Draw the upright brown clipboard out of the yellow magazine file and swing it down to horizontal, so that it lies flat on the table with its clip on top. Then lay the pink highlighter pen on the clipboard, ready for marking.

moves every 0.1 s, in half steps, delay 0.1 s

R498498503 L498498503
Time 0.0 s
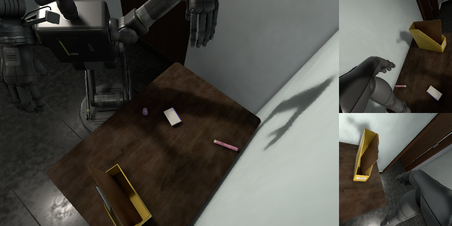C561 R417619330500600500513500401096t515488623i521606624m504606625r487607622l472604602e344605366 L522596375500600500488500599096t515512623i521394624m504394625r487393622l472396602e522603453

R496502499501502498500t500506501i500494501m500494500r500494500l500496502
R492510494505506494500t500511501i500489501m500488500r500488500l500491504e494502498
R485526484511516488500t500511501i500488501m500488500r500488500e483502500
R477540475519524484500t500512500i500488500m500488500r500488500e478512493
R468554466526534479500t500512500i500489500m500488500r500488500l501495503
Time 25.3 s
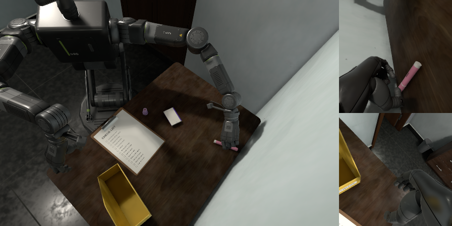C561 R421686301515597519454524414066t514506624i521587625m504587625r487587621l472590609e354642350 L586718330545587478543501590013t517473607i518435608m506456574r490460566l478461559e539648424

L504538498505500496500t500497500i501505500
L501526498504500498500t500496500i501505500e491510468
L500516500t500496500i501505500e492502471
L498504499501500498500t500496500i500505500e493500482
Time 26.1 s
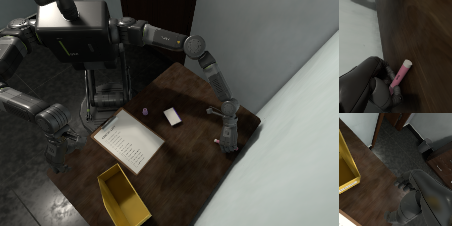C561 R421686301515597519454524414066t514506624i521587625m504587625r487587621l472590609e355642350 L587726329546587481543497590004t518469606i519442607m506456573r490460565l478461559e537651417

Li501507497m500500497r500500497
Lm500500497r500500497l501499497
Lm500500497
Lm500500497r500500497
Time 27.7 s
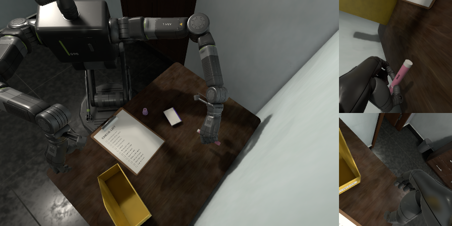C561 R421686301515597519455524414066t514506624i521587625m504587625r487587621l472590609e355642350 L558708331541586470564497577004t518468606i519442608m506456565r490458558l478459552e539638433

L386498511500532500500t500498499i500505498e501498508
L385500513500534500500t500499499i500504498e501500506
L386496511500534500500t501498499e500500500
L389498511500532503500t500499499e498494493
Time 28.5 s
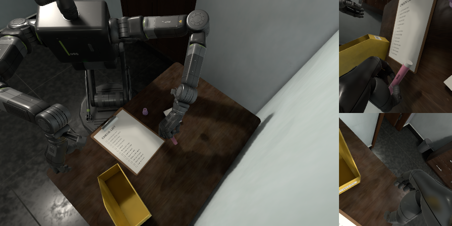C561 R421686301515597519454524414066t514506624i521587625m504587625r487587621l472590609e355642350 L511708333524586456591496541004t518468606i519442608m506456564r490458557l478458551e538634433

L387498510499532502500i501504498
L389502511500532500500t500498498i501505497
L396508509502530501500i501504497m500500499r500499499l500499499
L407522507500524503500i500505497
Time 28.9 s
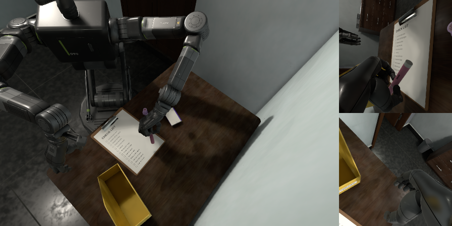C561 R421686301515597519454524414066t514506624i521587625m504587625r487587621l472590609e355641350 L488709335513586451598496518004t518468606i519442608m506456564r490458558l479459552e535631425

L425538506499516502500t500497498
L442552507500510500500i501506497r500500499
L461554505t500496498i501507497m500499499
L476548505t500499499i501505498
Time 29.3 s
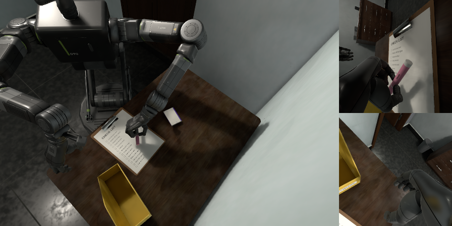C561 R421686301515597519454524414066t514506624i521587625m504587625r487587621l472590609e355641350 L474718336507587451600496508004t518467606i519442608m506456563r490457556l478458551e532632413

L486534505t499500499i500504498
L493520502i501504498m500501501r500500501
Lm500501502l501501501
L499500502t500499499
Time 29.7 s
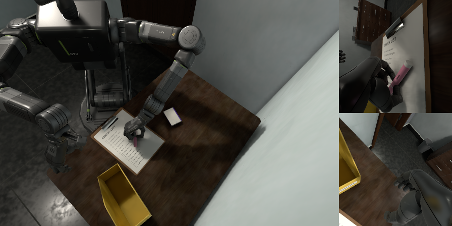C561 R421686301515597519454524414066t514506624i521587625m504587625r487587621l472590609e355641350 L471725336507587451600496508005t517468606i518442608m506455563r490457557l478458551e530634408

hold
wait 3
L499498502
hold
hold
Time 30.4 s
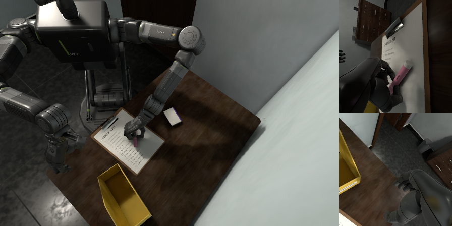C561 R421686301515597519454524414066t514506624i521587625m504587625r487587621l472590609e355641350 L471725336507587451600496508005t517468606i519442608m506456565r490457557l479459552e530635408

Li500502499
L499496502t499500500i500501500
Lt500501500i500499500
L499494502t500502500i500498500
Lt500503501i500497500
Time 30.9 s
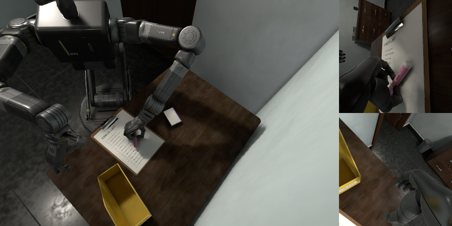C561 R421686301515597519454524414066t514506624i521587625m504587625r487587621l472590609e355641350 L472725336507587451600496508006t517469606i518441608m506456565r490457557l479459552e531635408

L497494500t500504501i500497500
L497488500t500508500i499490500m500501504r500500502l500501502
L499478502t498510500i498487500m500500506l500501504
L505462504t499507500m500500506r500503504l500501503e502482517
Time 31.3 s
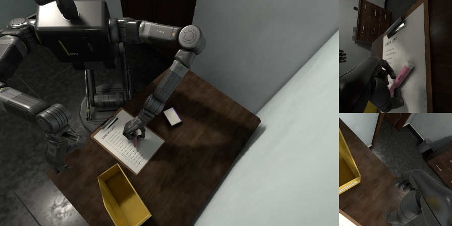C561 R421686301515597519455524414066t514506624i521587625m504587625r487587621l472590609e355641350 L472723336507587451600496508016t517476607i518434608m506456567r490457558l479460553e530634409

L512444504t500503500m500500505r500501503e507476530
L524426505m500500504l500500502e513482545
L534412505r500500502e520486560
L542414507r500500502e518494559
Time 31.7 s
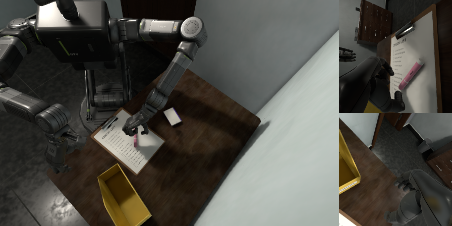C561 R421686301515597519454524414066t514506624i521587625m504587625r487587621l472590609e355641350 L475711336507587451600496508025t516481607i516426608m506456573r490459562l478460556e532630415

L544422505500500500500r500500502l500500502e516498552
L532444504r500500502
L518462503r500500502
L508482503l501500501
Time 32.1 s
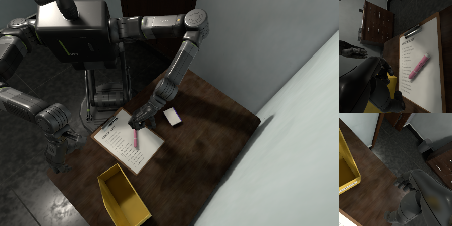C561 R421686301515597519455524414066t514506624i521587625m504587625r487587621l472590609e355641350 L483698337506587450600497507025t517481607i516426608m506456574r490459564l478460558e535629426

Lr500501501
hold
Ll500501501
hold
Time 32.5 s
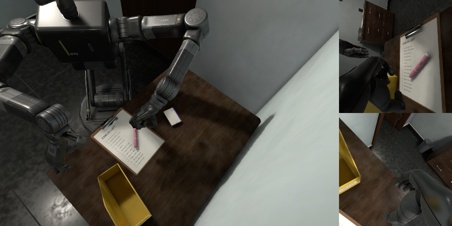C561 R421686301515597519454524414066t514506624i521587625m504587625r487587621l472590609e355642350 L484696337507587451600497508025t517481607i516426608m506456574r490460566l479460559e536629427

hold
hold
hold
hold
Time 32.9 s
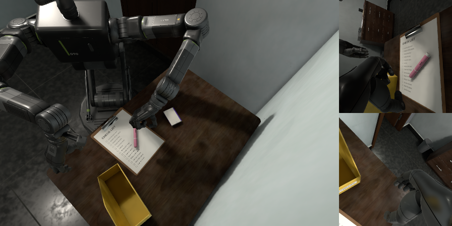C561 R421686301515597519454524414066t514506624i521587625m504587625r487587621l472590609e355641350 L484696337507587451600497508025t517481607i516426608m506456574r490460566l478461560e536629427

hold
hold
hold
hold
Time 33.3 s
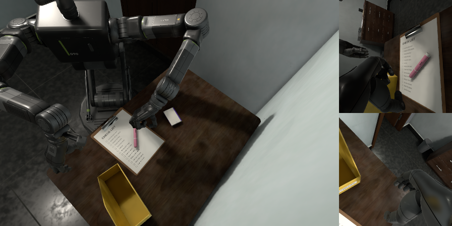C561 R421686301515597519454524414066t514506624i521587625m504587625r487587621l472590609e355641350 L484696337507587451600497508025t517481607i516426608m506456574r490460566l478461560e536629427

done
